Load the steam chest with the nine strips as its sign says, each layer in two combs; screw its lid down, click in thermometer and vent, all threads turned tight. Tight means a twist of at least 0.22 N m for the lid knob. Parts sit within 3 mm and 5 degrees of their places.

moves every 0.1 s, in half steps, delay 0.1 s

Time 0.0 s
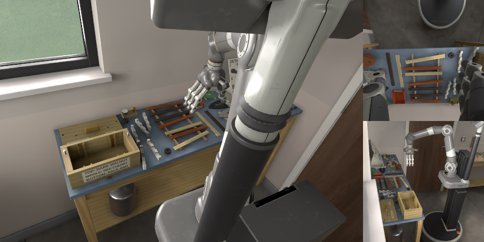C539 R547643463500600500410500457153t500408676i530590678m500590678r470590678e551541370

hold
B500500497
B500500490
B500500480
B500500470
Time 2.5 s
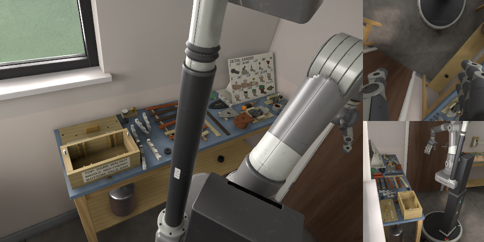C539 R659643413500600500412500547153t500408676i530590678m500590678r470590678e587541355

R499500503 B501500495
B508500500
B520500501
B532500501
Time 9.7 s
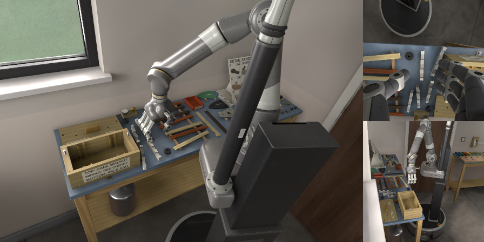C539 R494672441500600500414500450060t500458676i530540678m500540678r470540678e571542429

R495538516497500506500t500512500i500488500m500488500r500488500
R493556524494498510500t500512500i500488500m500488500r500488500
R492568527492498515500t500512500i500488500m500488500r500488500
R491576530491500516500t500504499i500498500m500498500r500498500
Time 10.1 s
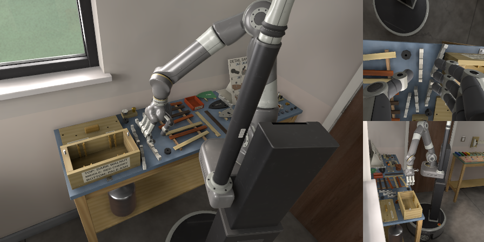C539 R493684446493600495414491449038t500468676i530529678m500529678r470529678e568546440

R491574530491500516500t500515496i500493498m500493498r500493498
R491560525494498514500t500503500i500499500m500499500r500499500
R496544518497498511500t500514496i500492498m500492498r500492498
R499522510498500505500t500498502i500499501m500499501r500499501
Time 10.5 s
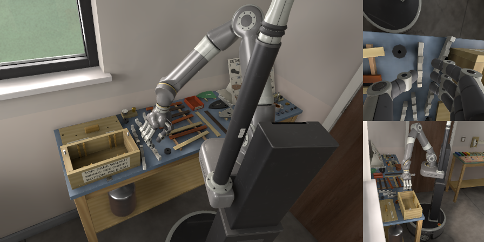C539 R491697451483598490416480449025t500476674i530524677m500524677r470524677e566554454

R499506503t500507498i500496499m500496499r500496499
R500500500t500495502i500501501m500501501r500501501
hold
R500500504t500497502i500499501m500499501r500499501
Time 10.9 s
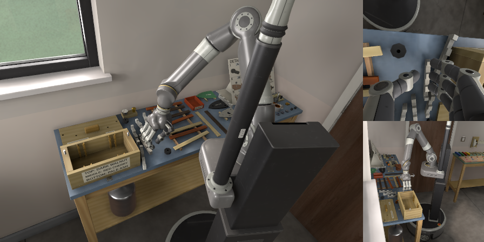C539 R491698451483598489416480450021t500479674i530522677m500522677r470522677e566554455

R495500521500502500500t500504500i500498500m500498500r500498500
R489500542500504500500t500501500i500498500m500498500r500498500
R481500567500506500500t500508498i500496499m500496499r500496499
R477500583500508500500t500498500i500499500m500499500r500499500
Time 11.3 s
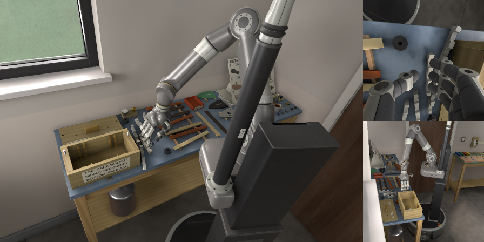C539 R489698458482598490415480451020t500478675i530521678m500521678r470521678e566556457

R473500594500510500500
R474500598500510500500i500501501m500501501r500501501
R473500601501510502500t500498501
R473502601501510502500i500501500m500501500r500501500
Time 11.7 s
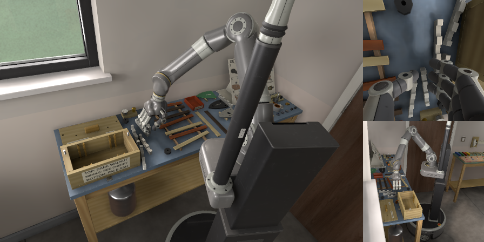C539 R483698479482598491412480458020t500477675i530520678m500520678r470520678e566562465

R474502596501510502500
R475500588500508500500
R480500572502506499500
R486500553503506501500
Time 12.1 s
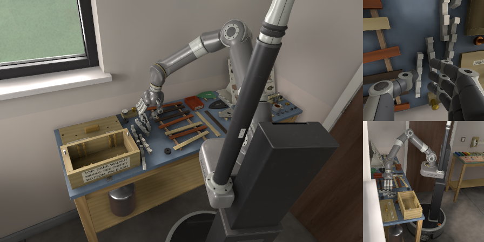C539 R477699499481598491409479464021t500477676i530521678m500521678r470521678e564571473

R494500526
R499498507
hold
hold
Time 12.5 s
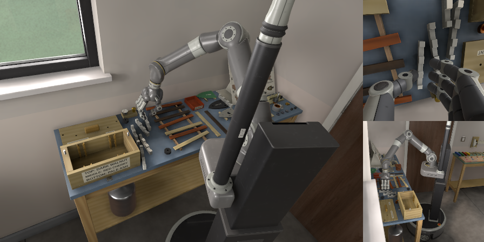C539 R476699505480598493409479465021t500477676i530521678m500521678r470521678e563574476

hold
hold
R500514500
R501528502
R501534502
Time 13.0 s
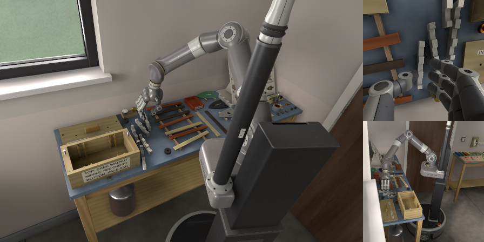C539 R476700504480598493409479465021t500477676i530521678m500521678r470521678e562574476

R500532500
R500528500
R500526500
R500518500
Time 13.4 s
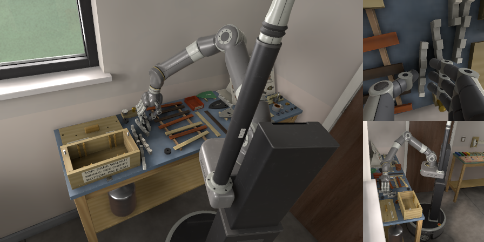C539 R476707505480598493409479465021t500477676i530521678m500521678r470521678e561578478

R500510500
hold
R497508499
Rt500498501
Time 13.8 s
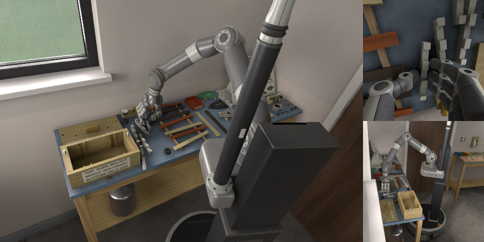C539 R476709505481598493408480465020t500478675i530521678m500521678r470521678e560579478

hold
Rt500502501i500496500m500496500r500496500
Rt500503501
Ri500495500m500495500r500495500
Rt500503501i500495500m500495500r500495500
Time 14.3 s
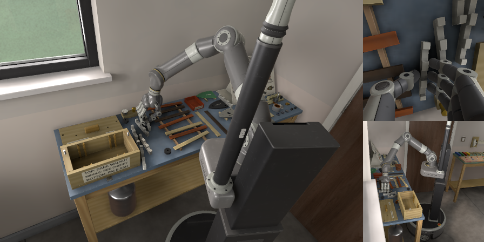C539 R476709505481598493408480465015t500481675i530518678m500518678r470518678e560579478

R496506497t500503501i500495500m500495500r500495500
Rt500499500i500501500m500495500r500501500
Rt500504498i500498499m500499499r500498499
Rt500509496i500496498m500497498r500496498
Rt500514495i500493497m500495497r500493497
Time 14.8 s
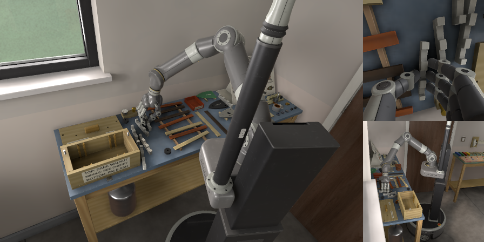C539 R476709505481598493408480465011t500481676i530516678m500515679r470516678e559579478

R498498496t500512496
R499486498i500494498m500494498
R500472500r500494498
R500460500
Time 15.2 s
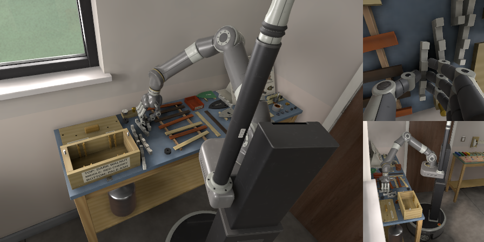C539 R476708505481598493409479465009t500483675i530515678m500515678r470515678e560579478

R500458500
R500460500
R500476500
R500492500
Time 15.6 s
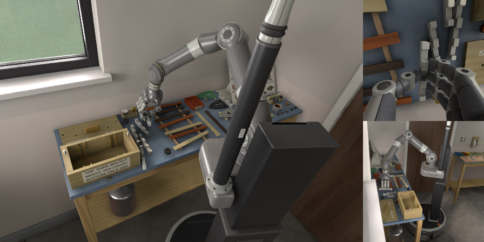C539 R476699505480598493409479465009t500483675i530515678m500515678r470515678e562574475

hold
hold
R502476499
R499450498
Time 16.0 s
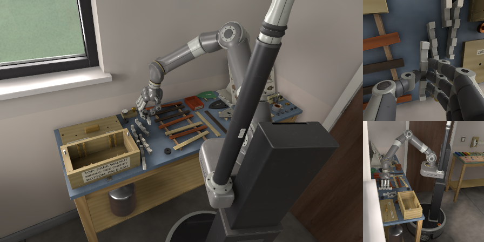C539 R476698505480598493409479465009t500483675i530515678m500515678r470515678e562574475

R489424492
R475416479
R450430461500496500500
R427456441498494501500
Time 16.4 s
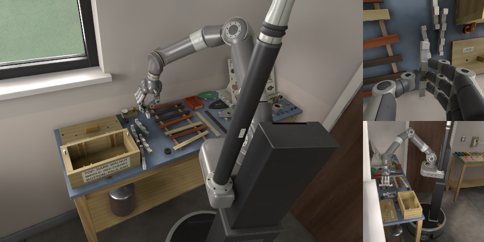C539 R473684503480598493409479465009t500483675i530515678m500515678r470515678e564567470

R420482427498494501500
R425498420500496500500e454508486
R433502413500496500500e456506485
R438502411498494501500e456502478
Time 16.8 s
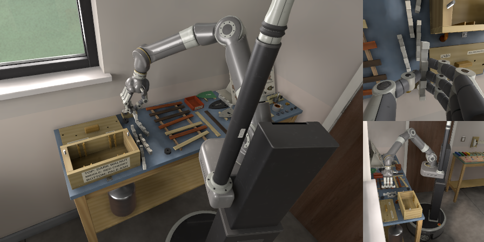C539 R455678485480598492410479461009t500483675i530515678m500515678r470515678e552567465

R440502405499494503500e456500474
R443504403501496502500e458502473
R448502403501496502500e457502471
R450502402498494501500
